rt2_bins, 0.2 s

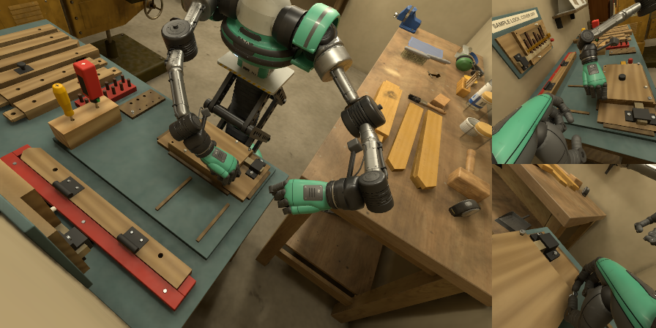R 484 216 863, -5 10 -99, -34 93 11, 1, tips 18 34 106, 19 56 108, 7 43 69, -10 41 62, -21 40 56. L 504 403 989, -28 -23 -93, -57 82 -3, 12, tips 18 -28 107, 18 -66 108, 7 -44 74, -10 -40 66, -21 -39 59. Base. Camera 907 410 1515, -61 -20 -77, -54 82 21

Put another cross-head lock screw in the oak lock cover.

0 128 128 128 128 128 128 255 127 126 128 127 130 129 128 128 128 128 128 128 128 128 128 128 128 128 128 128 128 223 128 128 128 128 128 128 128 128 128 128 128 128 128 128 128 128 128 128
